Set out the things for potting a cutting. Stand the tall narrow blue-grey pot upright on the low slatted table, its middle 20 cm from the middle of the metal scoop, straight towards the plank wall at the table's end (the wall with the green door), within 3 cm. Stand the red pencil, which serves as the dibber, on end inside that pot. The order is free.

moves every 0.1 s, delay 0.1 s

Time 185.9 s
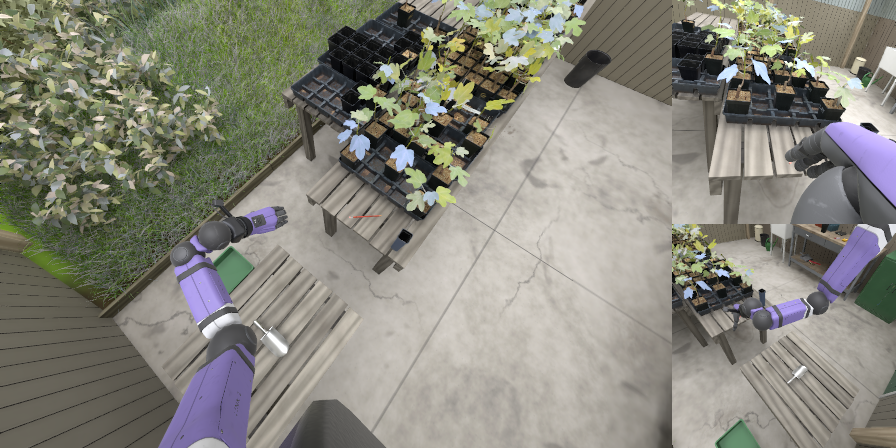C569 R440681331485591539593500536093t515490622i521603619m504605623r487605619l472601598e445636232

hold
R500501500
R500504500e500504500
R500508500e500509500
R500513500e500513500
R500516500e500517500
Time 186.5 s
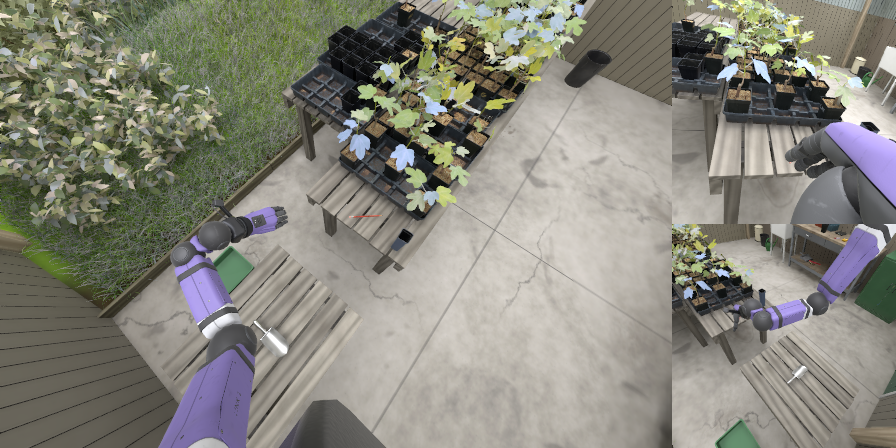C569 R440681331485591539593500536093t515490622i521603619m504605623r487605619l472601598e445636232

R500520500e500521500
R500524500e500524500
R500527500e501524499
R500529500e501523499
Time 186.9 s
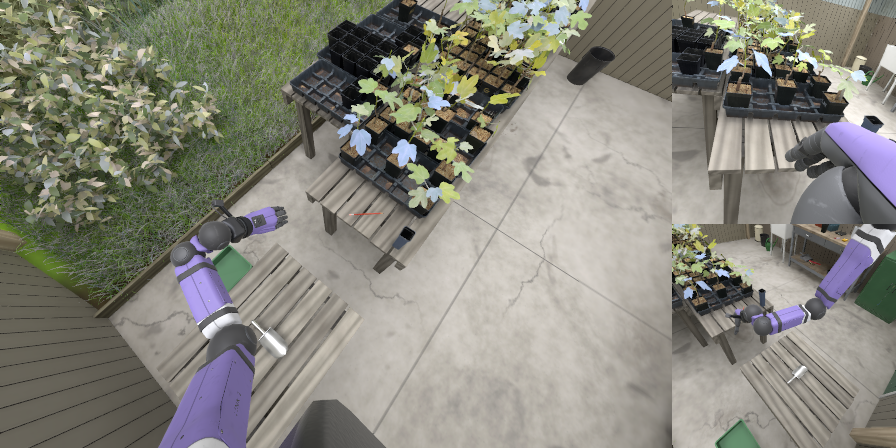C569 R440681331485591539593500536093t515490622i521603619m504605623r487605619l472601598e445636232

R500526500e501522499
R500523500e500522500
R500521500e500522500
R500522500e500522500
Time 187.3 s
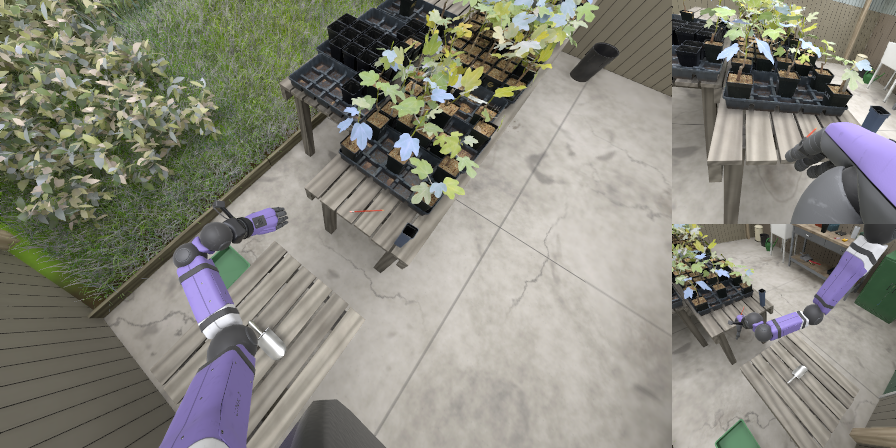C569 R440683331485591539593500536093t515490622i521603619m504605623r487605619l472601598e445637231

R500521500e500522500
R500522500e500522500
R500521500e500522500
R500521500e500522500
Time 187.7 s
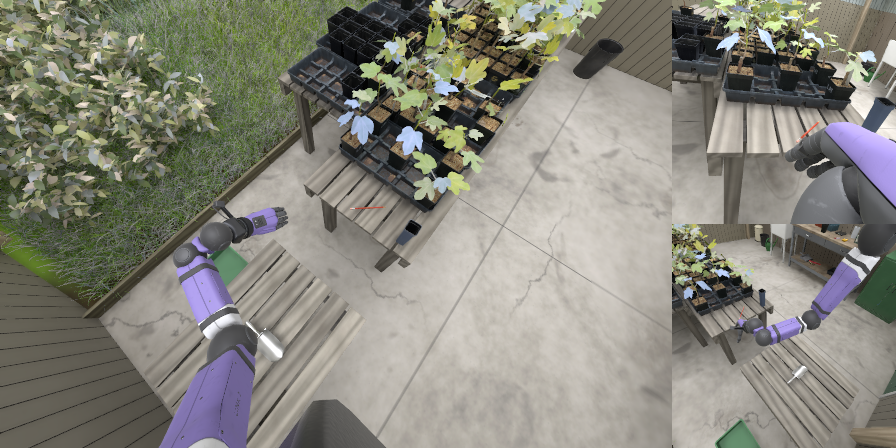C569 R440683331485591539593500536093t515490622i521603619m504605623r487605619l472601598e445637231

R500522500e500522500
R500522500e500522500
R500522500e500522500
R500521500e500522500
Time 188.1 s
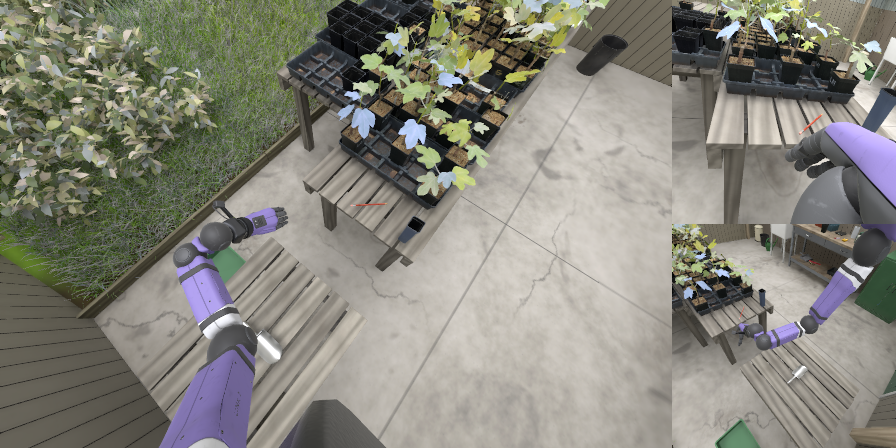C569 R440683331485591539593500536093t515490622i521603619m504605623r487605619l472601598e445637231

R500522500e500522500
R500522500e500522500
R500522500e500522500
R500522500e500522500
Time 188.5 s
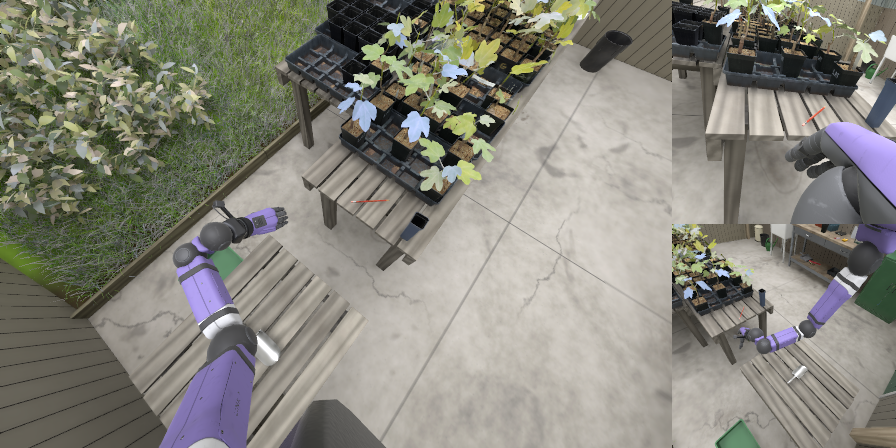C569 R440683331485591539593500536093t515490622i521603619m504605623r487605619l472601598e445637231

R500521500e500522500
R500522500e500522500
R500522500e500522500
R500522500e500522500
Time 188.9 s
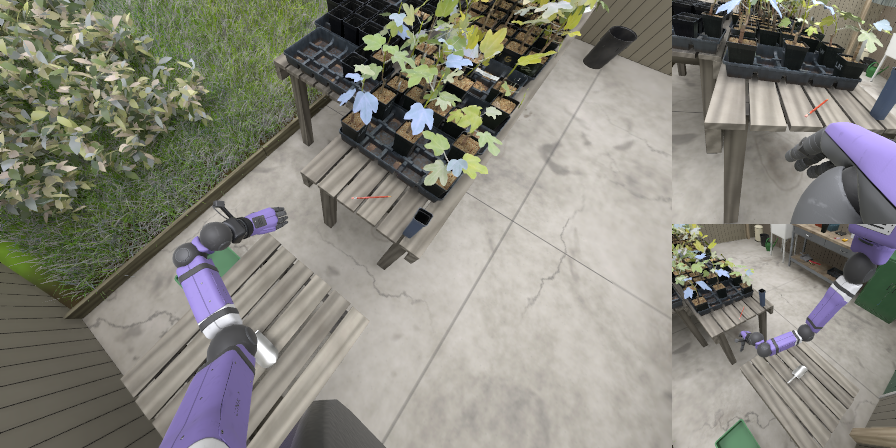C569 R440683331485591539593500536093t515490622i521603619m504605623r487605619l472601598e445637231

R501521500e500522500
R500522500e500522500
R500523500e500522500
R500522499e500522500
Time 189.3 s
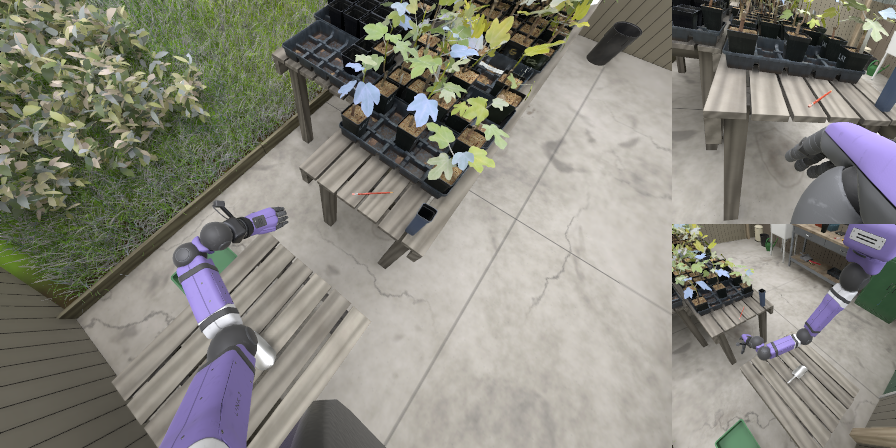C569 R440683331485591539593500536093t515490622i521603619m504605623r487605619l472601598e445637231

R500521500e500522500
R500522500e500522500
R500521500e500522500
R500518500e500522501
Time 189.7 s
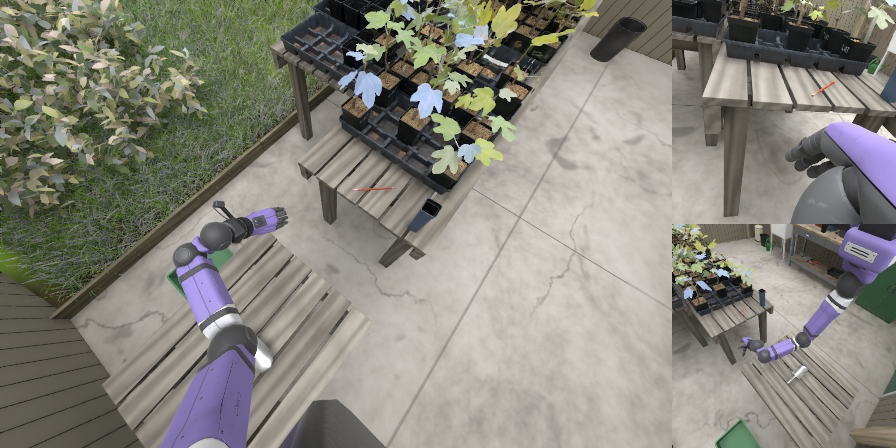C569 R440683331485591539593500536093t515490622i521603619m504605623r487605619l472601598e445637231

R500514500e499520501
R500510500e499514501
R500506500e500507500
hold
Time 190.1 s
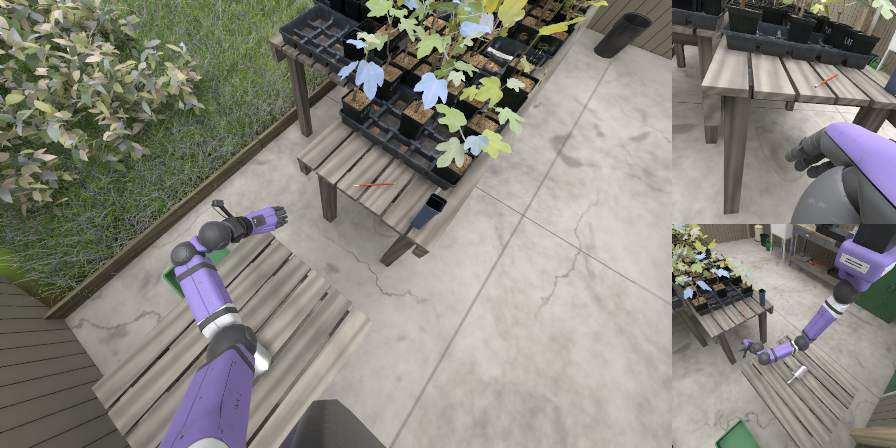C569 R440681331485591539593500536093t515490622i521603619m504605623r487605619l472601598e445636232

hold
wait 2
Ri498500500m500487501r500495501l500499500
Ri496500500m500463495r500474502l501486506
Ri495500500m501441477r501442488l504458504
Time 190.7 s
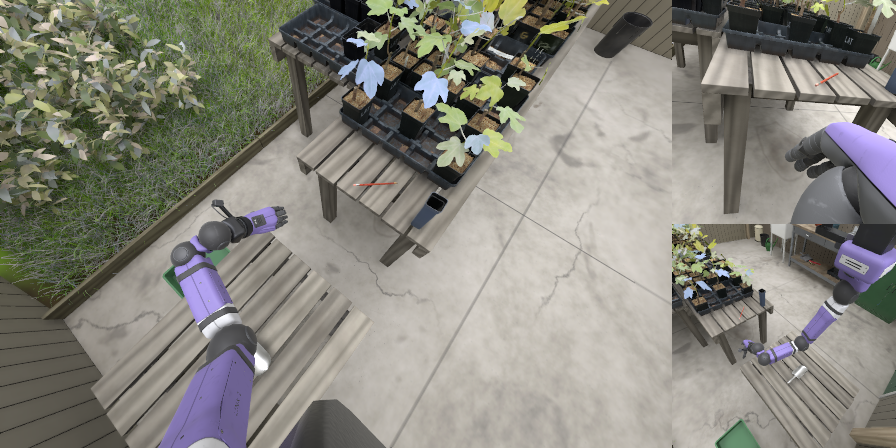C569 R440681331485591539593500536093t515490622i521603619m504603623r487604620l472601599e445636232

Rm502448467r503436465l508440486
Rm502468470r504455461l508448469
Ri499500500m501488483r503481469l506471471
Rm501496492r501496490l503492483
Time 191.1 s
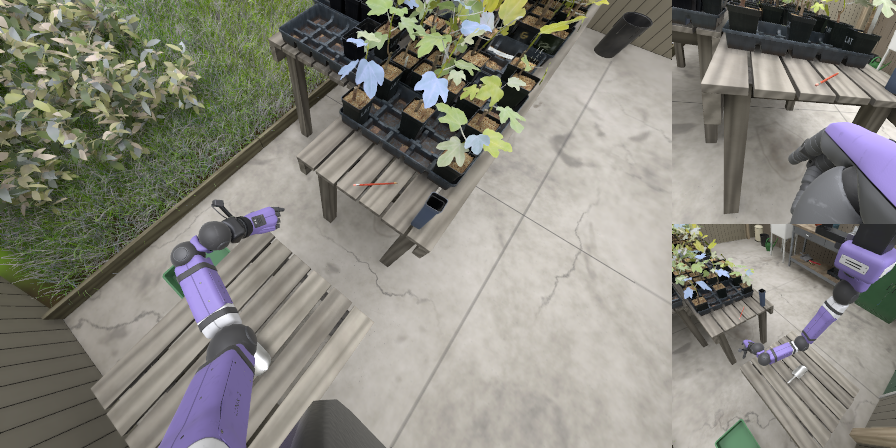C569 R440681331485591539593500536067t515490622i516603619m506541594r490536593l478542591e445636232

Rr500499497l502498493
R502500501500499500500t500508500i500493502r500499496l502499496
R507499503499498499500t500512500i499489503r500499496
R515499507498495498500t500512500
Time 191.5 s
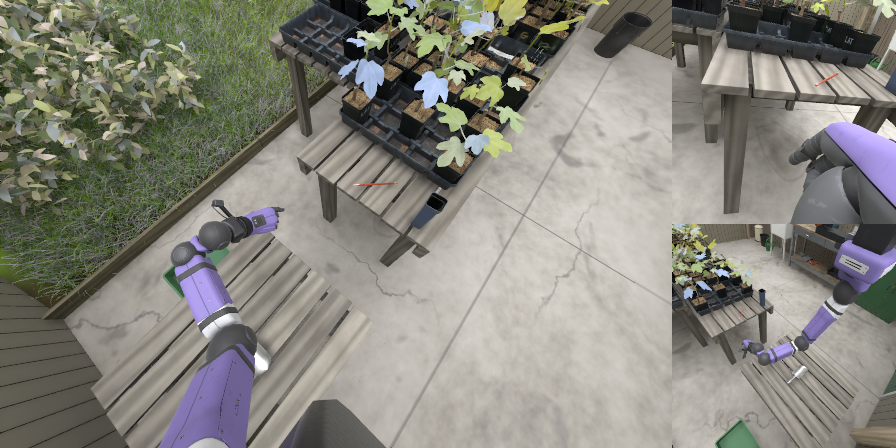C569 R440681331485591539593500537063t515492622i516602619m506537587r491532581l481533572e445636232

R524498512497492497500t500509498i500493501
R534497515496488496500t500510490i500491493
R544495519495485495500t500511486i501487483
R550494521494482494500t501511487i501489484
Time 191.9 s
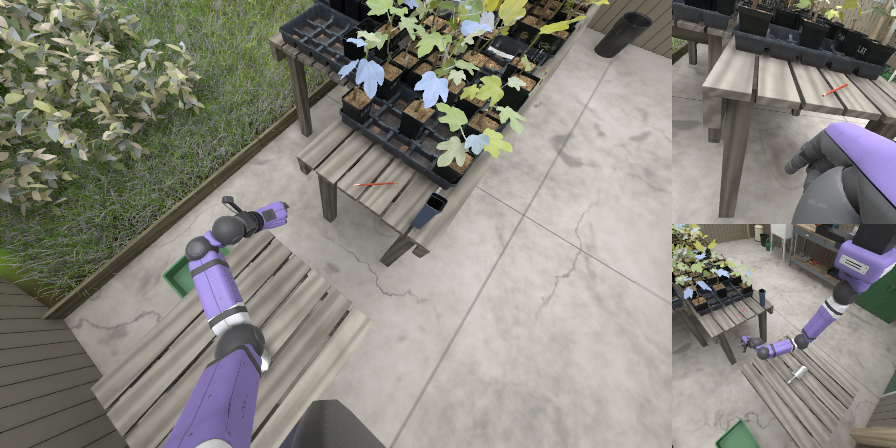C569 R449680335484593534589498546042t515506619i515589621m506537587r491531579l482532571e450638232

R554494522494482494500t501512490i501490489
R554494521494481494500t502511495i502490497
R553494521495481493500t501511497i501490499
R552494521495482493500t500504499i500498499
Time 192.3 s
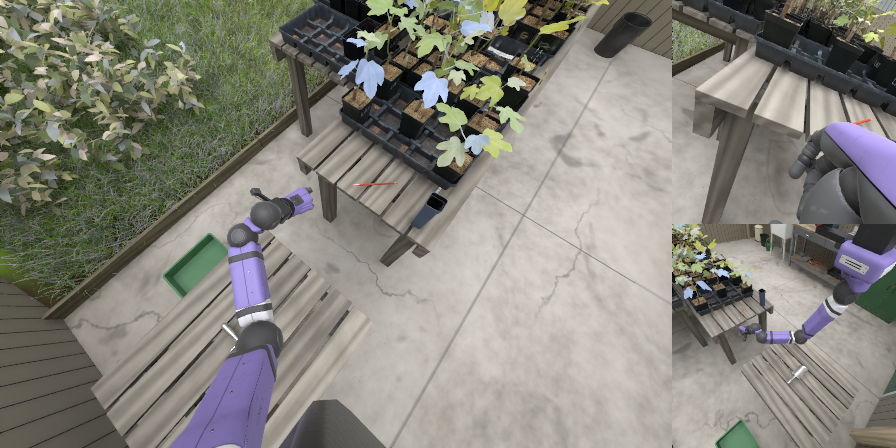C569 R470678343485597521574497567020t517521605i517575605m507537587r491531579l482532571e460638234

R551494521494482494500t500506497i501493497m500499498r500499497l501500498
R551494522494482494500t500501500i500495500m499500500r500500499l501500500
R552495521494482493500i500496501m500500501
R551496520494483493500t500501501i500498501l500500501
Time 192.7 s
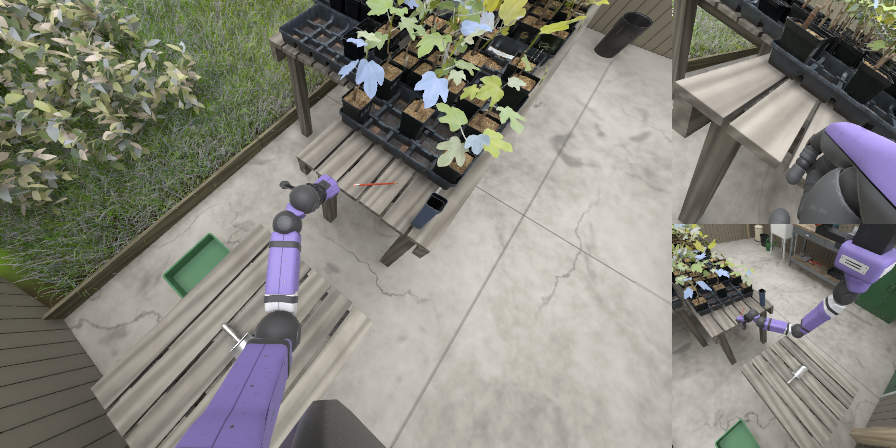C569 R492676351490599510554497584008t517528603i518567604m506536586r491531578l482532570e470636240

R551496521494483494500m500500501
R550497521494483494500t501507497i502492496m500499497r500499497l501500498
R548500519495483495500t500501500i500499500m499500500r500500499l500500501
R540505515496486496500l500500501
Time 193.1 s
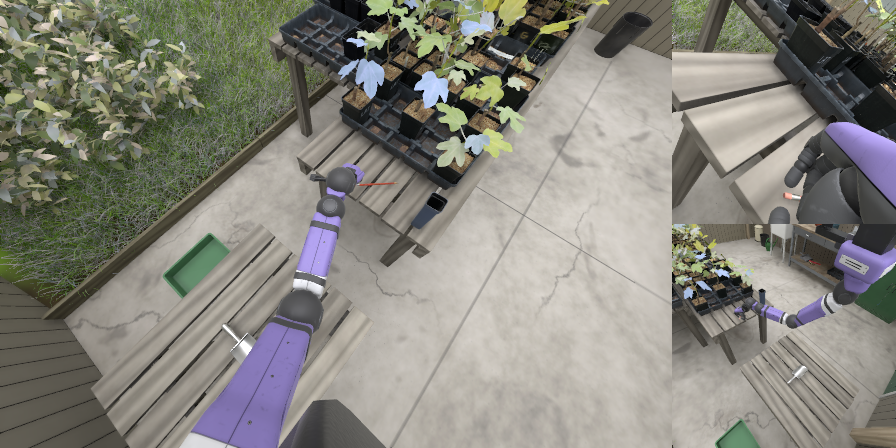C569 R513675359499600499532501595005t517530604i518564604m506536586r491531578l482532570e483628251

R531511511497489497500t500498501i499504502m500501502
R519516507498493498500
R509519503499496499500
R503519500
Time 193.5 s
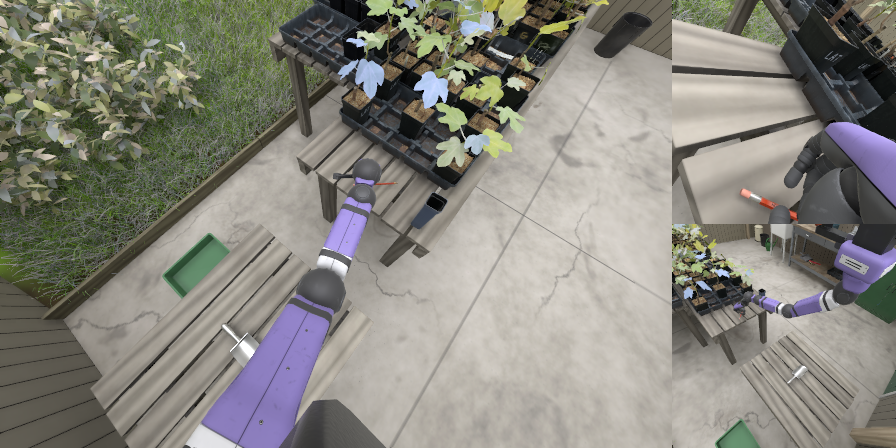C569 R526678363504600494517505598005t517530604i518565605m506536587r491531578l481532570e494618260

R500515500
R500509500
hold
hold
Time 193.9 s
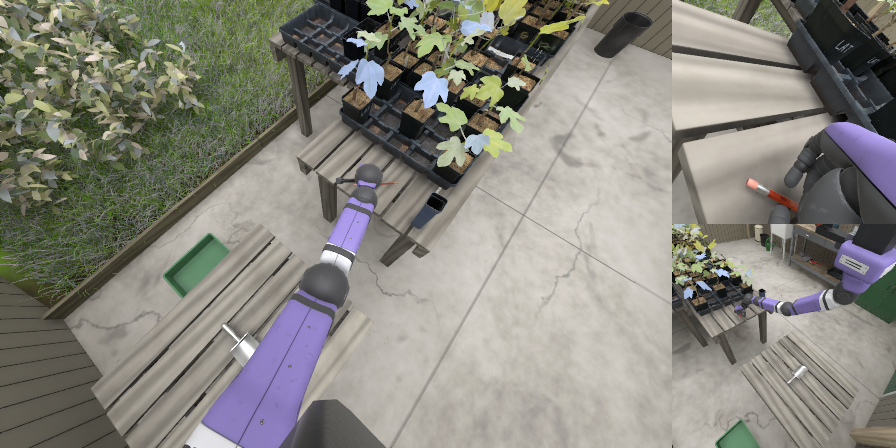C569 R527684363504600494515505599006t518530604i518565605m506537587r491531578l481532570e495616262

hold
hold
R501500501
R504501504
R506503506
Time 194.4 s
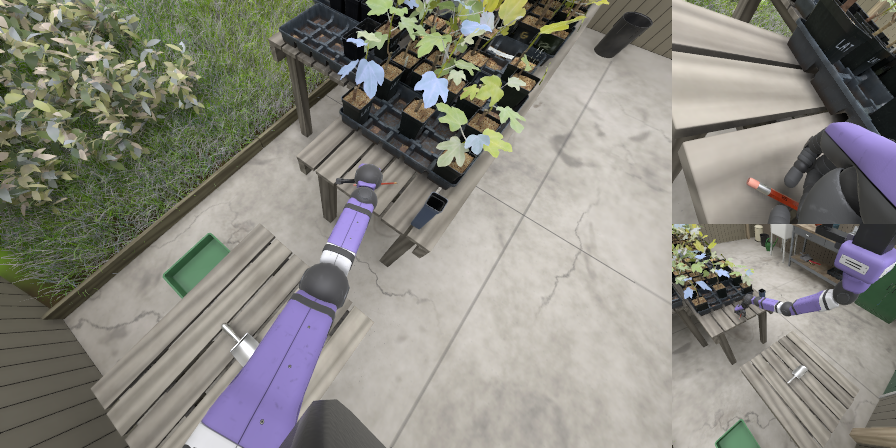C569 R528684363504600494515505599006t518530604i518565605m506537587r491531578l481532570e495616262

R505506504
R501509501
R499510499
R500506501
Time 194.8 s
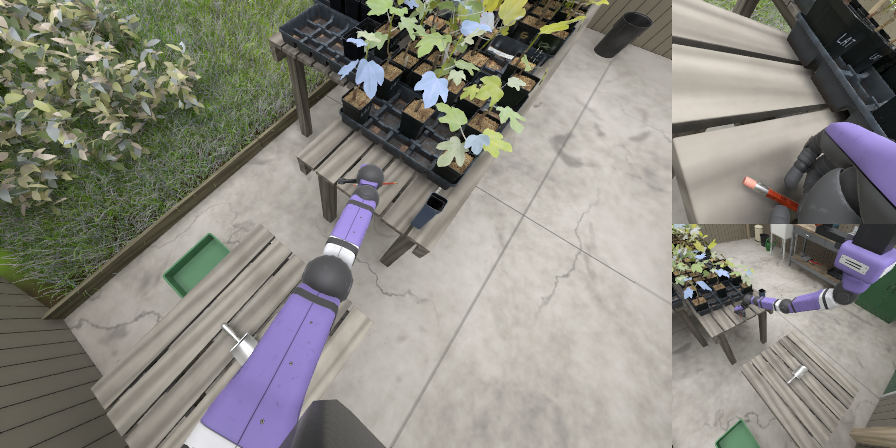C569 R529687365504600494516505599006t518530604i518565605m506537587r491531578l481532570e497612265

R500503501
hold
hold
R500501499
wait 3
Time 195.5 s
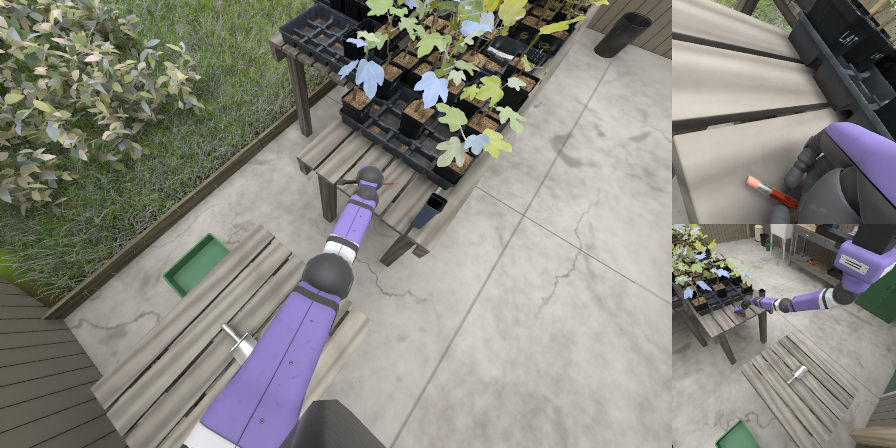C569 R529688365505600494515505599005t518530604i518565604m506537587r491531578l481532570e497611266

Rt500505500i500496500
hold
Ri501496500
Rt500502500i501496499
Rt500502500i501496499
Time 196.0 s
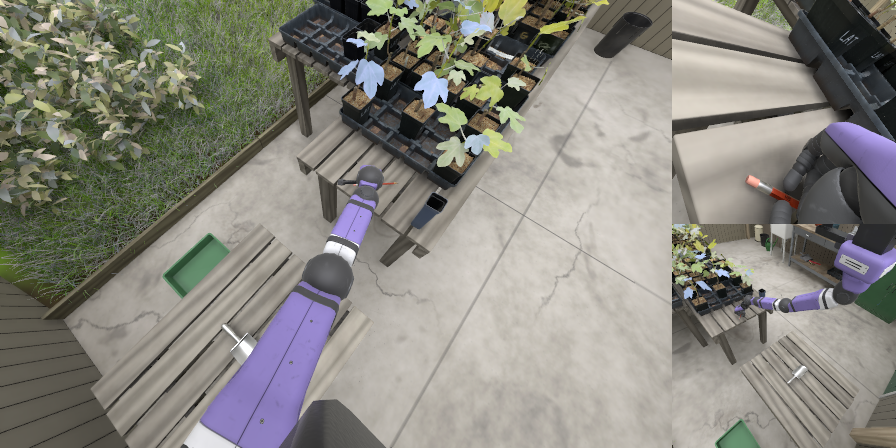C569 R529688365505600494516505599000t518535604i519561604m506536587r491531578l481532570e497611266

Ri500496499
Rt500503500i500496499
Rt500503500i500496499
Rt500503500i501496499
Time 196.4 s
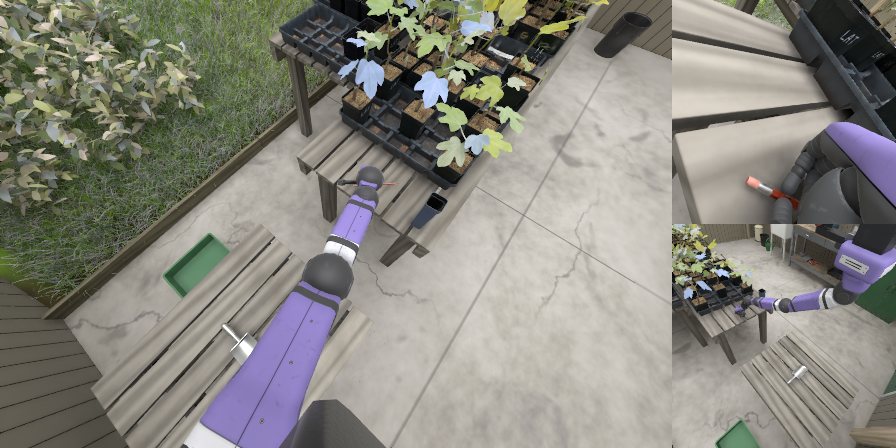C569 R529688365505600494515505599000t518537604i519556603m506536587r491531578l481532570e497611266

R500501500t500500499i500499500
Rt500502498i500498499m500499497r500499497l501500498
Ri500497498m500498496r500499496l502499496
Rt501504499i501496498m500498496r500499496
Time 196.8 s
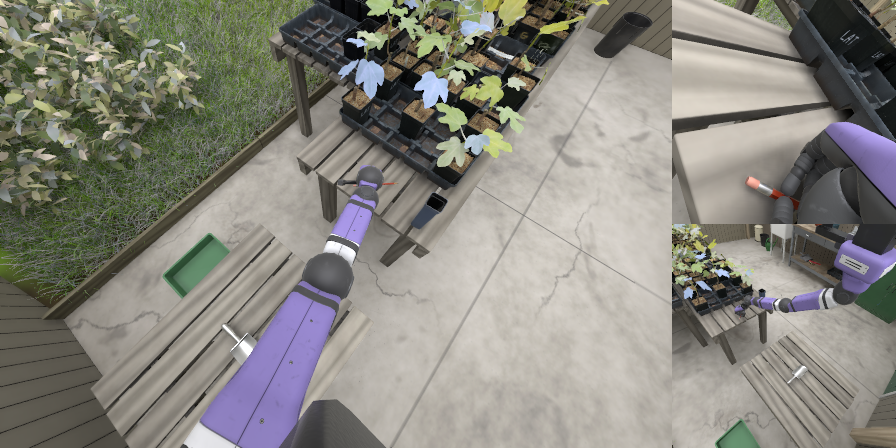C569 R529689365505600494515505599000t517538603i519555603m506536586r491531577l482532569e497610266

R500501500t501504498m500498496r500499496l502500496
Ri501496498m500498496r500499496l502500496
Rm500498496r500499496
Rt500504498m500499496r500499496l501499496
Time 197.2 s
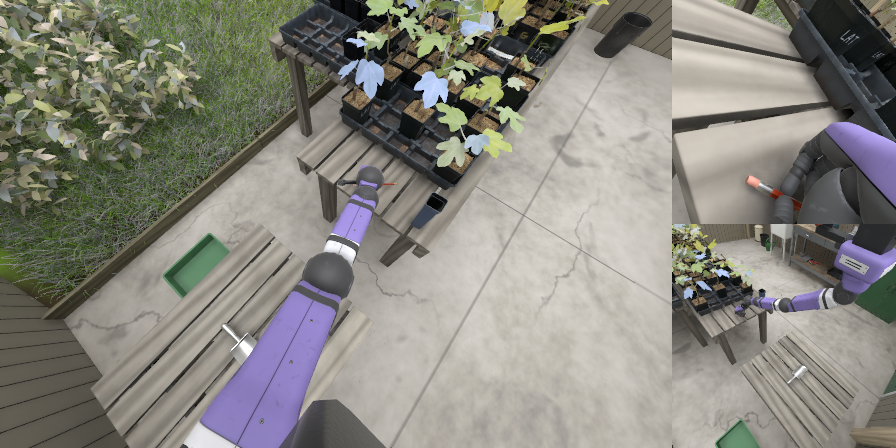C569 R529689365505600494515505599000t518539603i520554603m506533581r492530573l483531564e497610266

Rm500499496r500499496l501500497
Rm500499496r500499496l500500497
Rm500499496r500499496
hold
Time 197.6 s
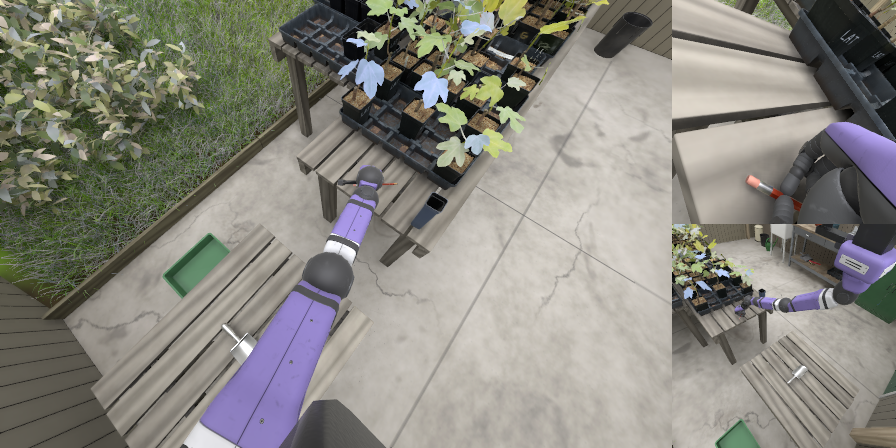C569 R529689365505600494515505599000t518539603i520554603m506532575r492528568l483531559e497610266

Rm500500497r500500497l501500499
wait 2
Rm500501498r500501497
R500500500
R500498500
R500495500
R500490500
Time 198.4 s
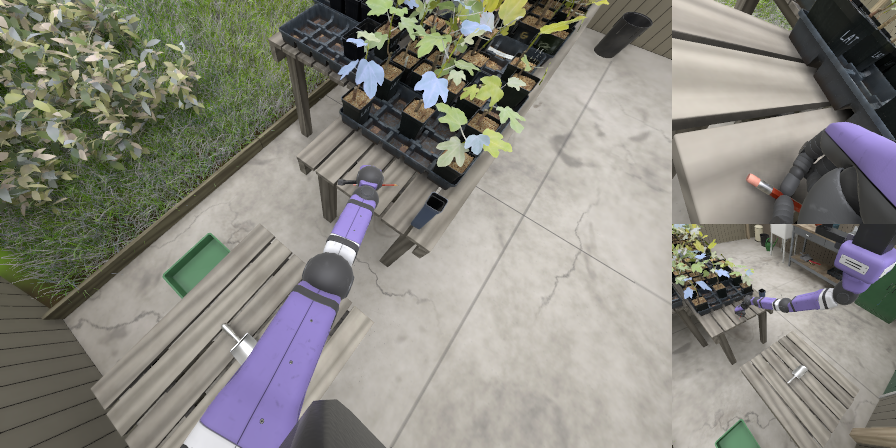C569 R529688365505600494515505599000t518539603i520554603m507533571r492529565l483531557e497610266

R500485501
R500480501500500501500
R499476501501500502500
R500472501503501503500
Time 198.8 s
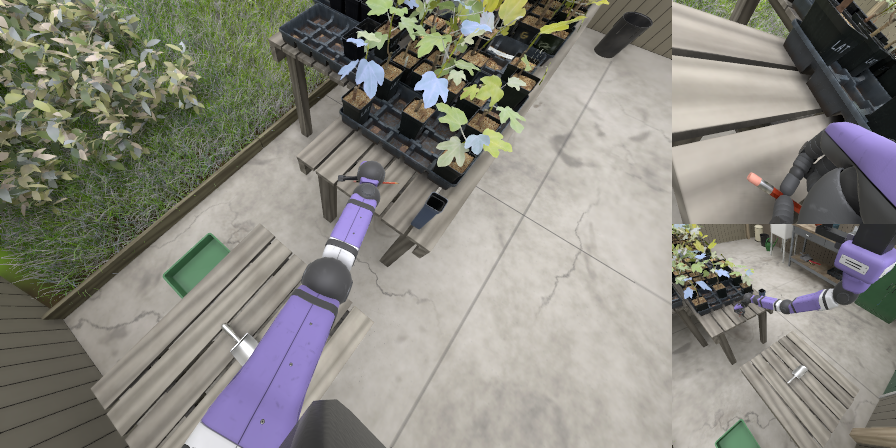C569 R529682365504600494515505599000t518539603i520554603m507533571r492529565l483531557e496613264

R499471501504502506500
R498471502506504509500
R498471504507505511500
R497473503508505514500
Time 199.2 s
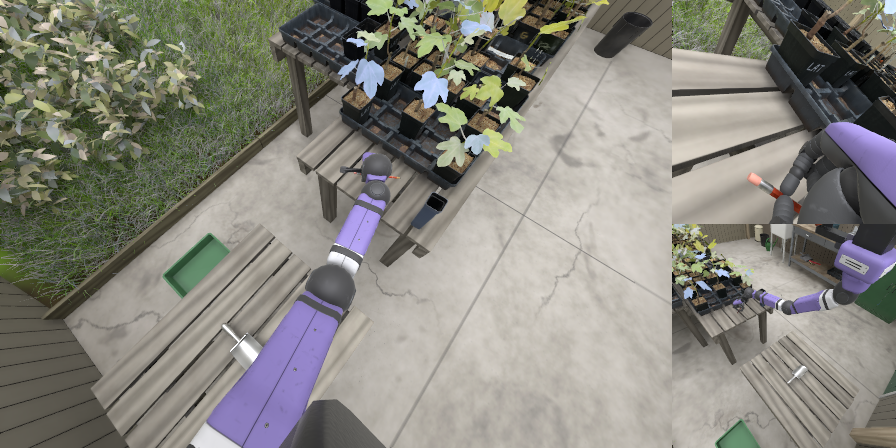C569 R528670366495600501519500598000t518539603i520554603m507533571r492529565l483531557e498615261

R496474503509505516500
R497473503510505517500
R495474503511506517500t501504499i500496497
R495474503511506518500
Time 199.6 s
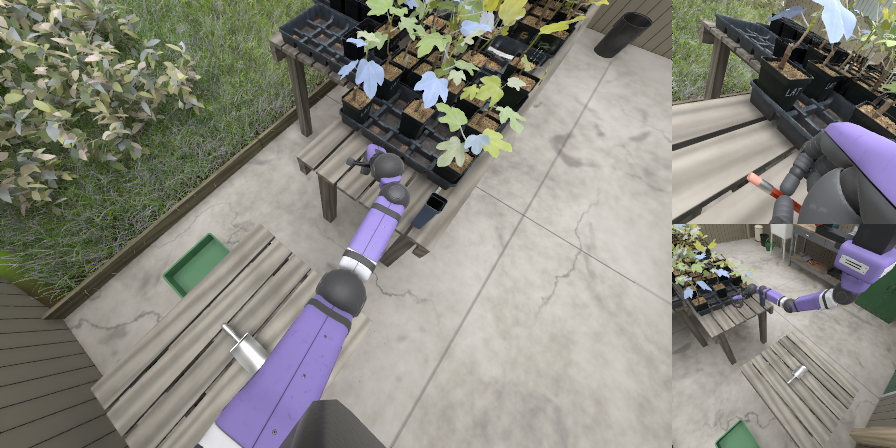C569 R526659368475596515527492596000t518539603i520554603m507533571r492529565l483531557e503615259

R495475502510506518500
R495474503510505517500
R495474504511505517500
R494475503511506517500
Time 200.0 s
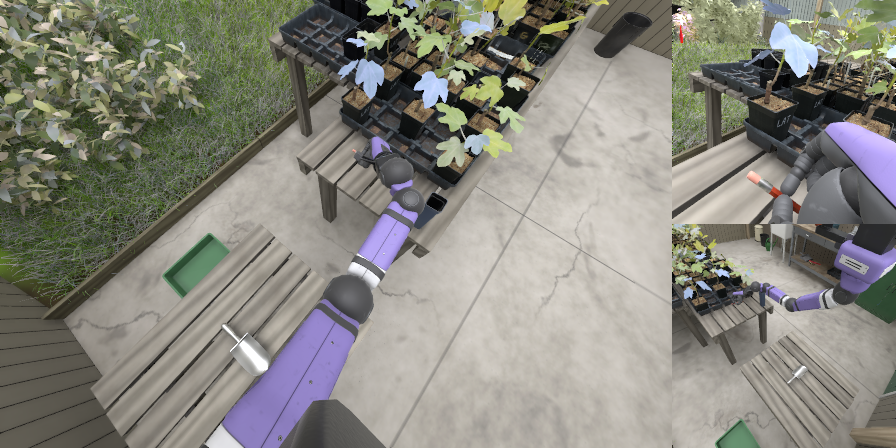C569 R523648370455584531537486592000t518539604i520554603m507533571r492529565l483531557e507615256

R495475503510506517500
R494476503510506517500
R494475504511506517500
R494476504511506517500
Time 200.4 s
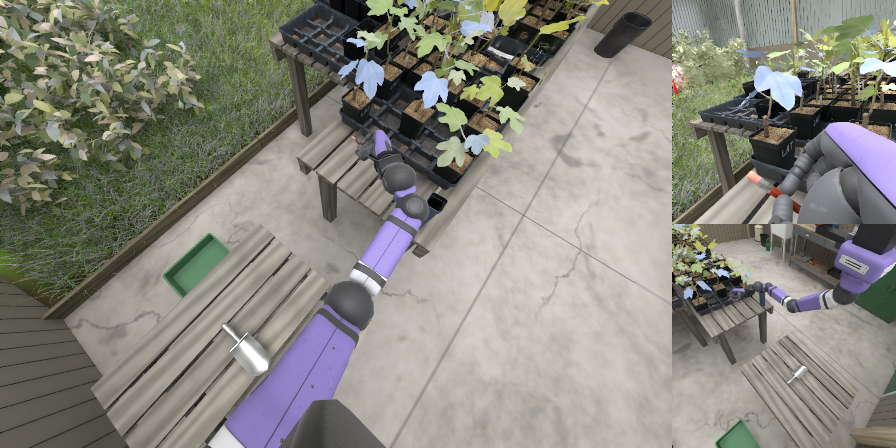C569 R520637372441566547549483586000t518539604i520554603m507533571r492529565l483531557e507618253

R494476504510506517500
R494475505511506517500
R493476504511505517500
R493477503511506517500
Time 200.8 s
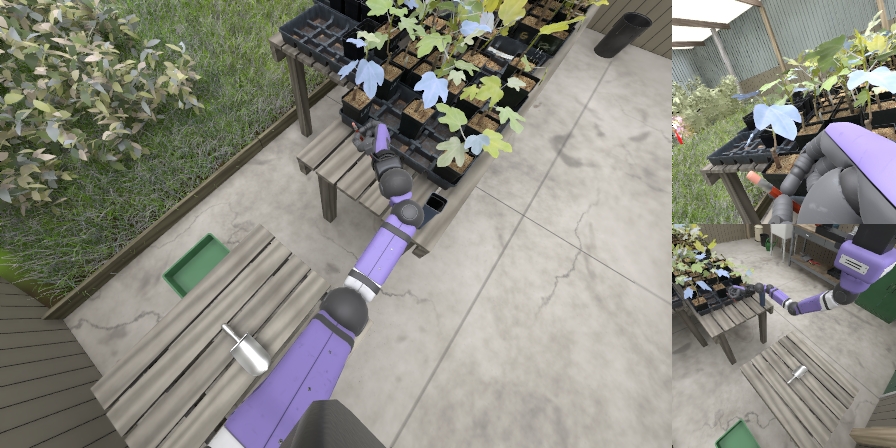C569 R518627374433543560559483579000t518539604i520554603m507533571r492529565l483531557e505621250

R494475504510506517500
R493476504510506517500
R493476505511506517500
R493477505511506516500
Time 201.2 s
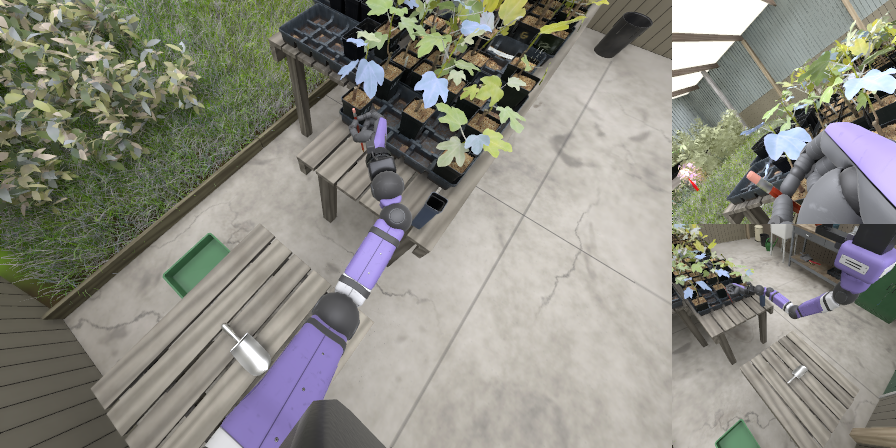C569 R515616376431518570569487571000t518539604i520554603m507533571r492529565l483531557e501625248

R493478504510505516500
R495480503509505514500
R496484502507504511500
R496489502505503508500
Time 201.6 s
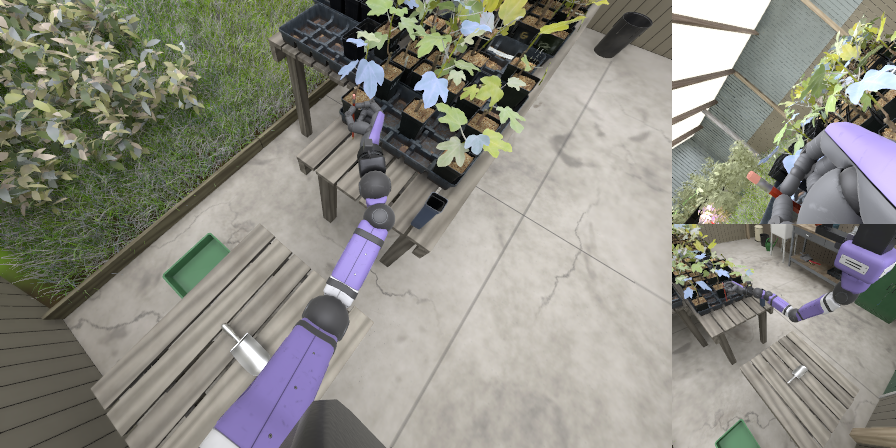C569 R513606378435494576576493565000t518539604i520554603m507533571r492529565l483531557e495628247

R498492501503502505500
R498496501502501503500
R500499500
hold
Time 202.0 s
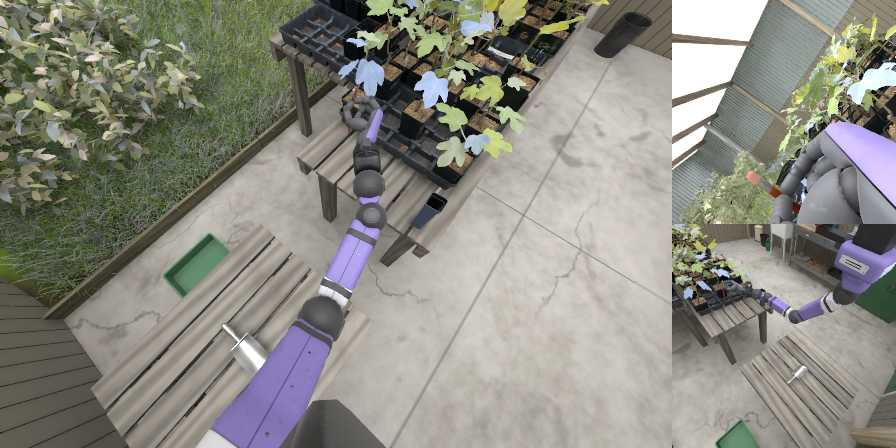C569 R512604378437486577578496563000t518539604i520554603m507533571r492529565l483531557e493629246

hold
B500498500
B500491500
B500480500
B501467500
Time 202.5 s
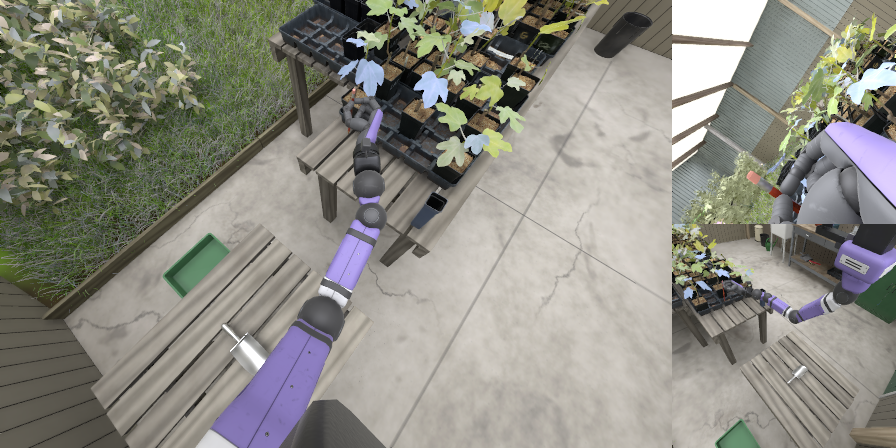C568 R512603378437486577578496563000t518539604i520554603m507533571r492529565l483531557e493629246

B501456500
B501447501
B501439501
B501433501
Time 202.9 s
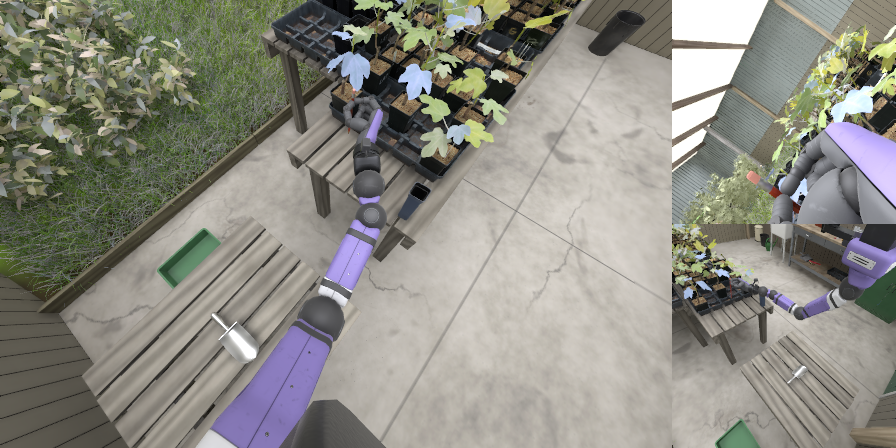C569 R512604378437486577578495563000t518539604i520554603m507533571r492529565l483531557e493629246

B500430500
B501429501
B501429501
B501431501
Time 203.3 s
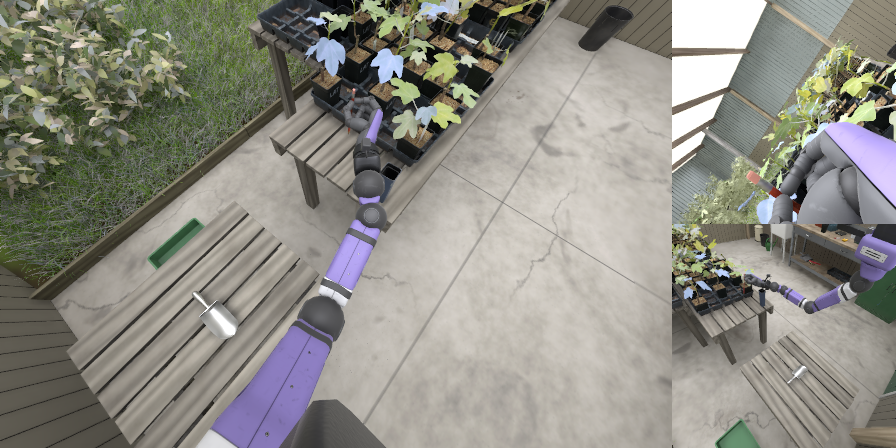C569 R512604378437486577578496563000t518539604i520554603m507533571r492529565l483531557e493629247

B501436500
B501443500
B500452500
B500461501
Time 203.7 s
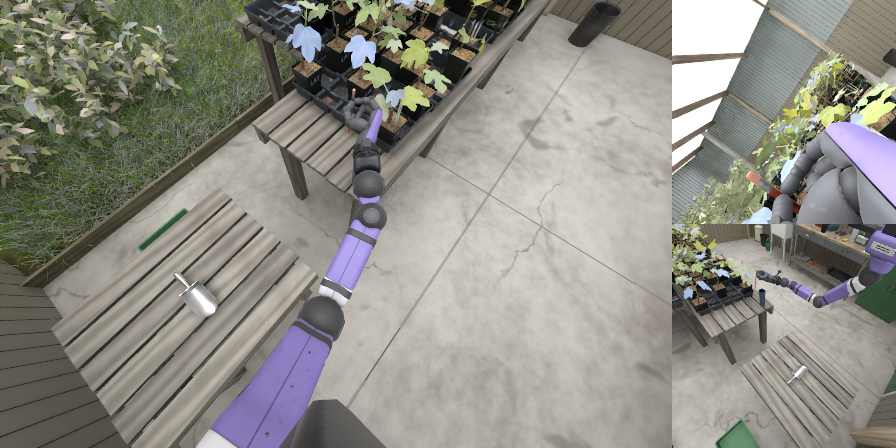C569 R512604378437486577578495563000t518539604i520554603m507533571r492529565l483531557e493629246

B500472501
B500484500
hold
hold
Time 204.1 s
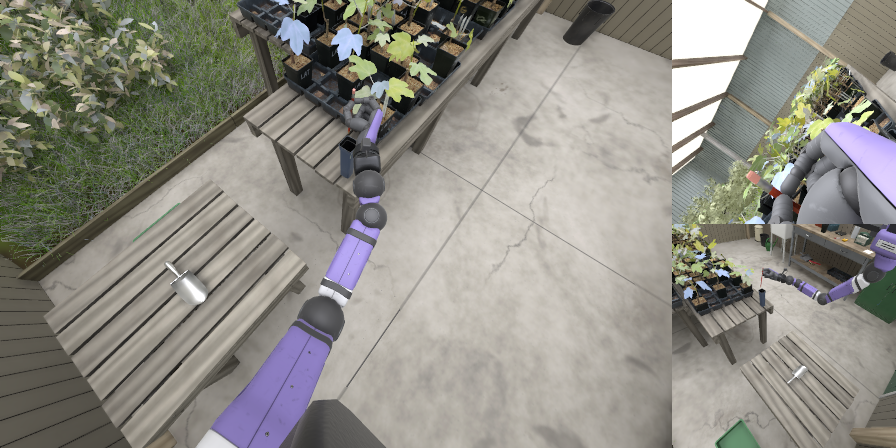C569 R512604378437486577578495563000t518539604i520554603m507533571r492529565l483531557e493629247

hold
hold
hold
hold
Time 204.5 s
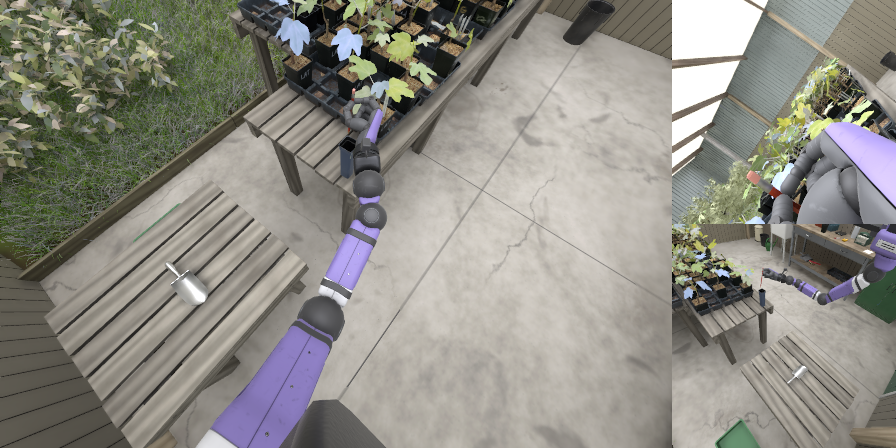C569 R512604378437486577578495563000t518539604i520554603m507533571r492529565l483531557e493629247

R501503500498500501500
R503507500495500502500
R505514500493500502500
R505519500493500503500
